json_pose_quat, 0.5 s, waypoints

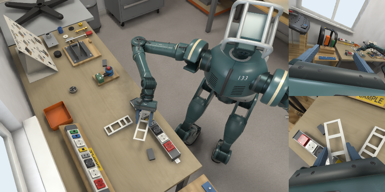R 466 -275 847, 58 22 -79, 35 -94 -1, 58. L 351 438 1037, 71 -70 -7, -69 -71 15, 110. Base. Camera 993 108 1893, -51 -36 -78, -56 83 -2
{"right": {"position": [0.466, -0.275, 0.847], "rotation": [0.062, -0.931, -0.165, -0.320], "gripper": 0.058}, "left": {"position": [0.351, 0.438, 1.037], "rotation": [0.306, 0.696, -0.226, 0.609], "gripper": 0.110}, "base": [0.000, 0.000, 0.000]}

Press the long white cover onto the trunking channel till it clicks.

{"right": {"position": [0.460, -0.207, 0.843], "rotation": [0.141, -0.859, -0.394, -0.296], "gripper": 0.051}}
